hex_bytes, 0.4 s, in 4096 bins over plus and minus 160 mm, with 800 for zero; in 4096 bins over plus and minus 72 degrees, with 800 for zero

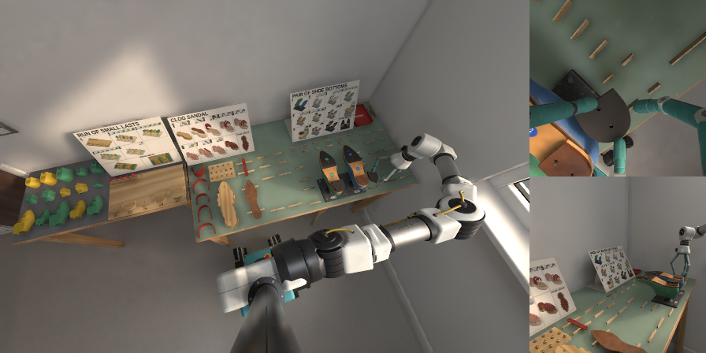R 603 980 436, -16 99 -4, 51 5 -86, 51, tips 0 -34 199, 24 14 198, -28 19 199. Base. Camera 1881, -1 91 41, 100 1 0

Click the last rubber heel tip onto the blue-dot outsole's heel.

5217726637B58C26ECCA4800800800800800800800800800800800800
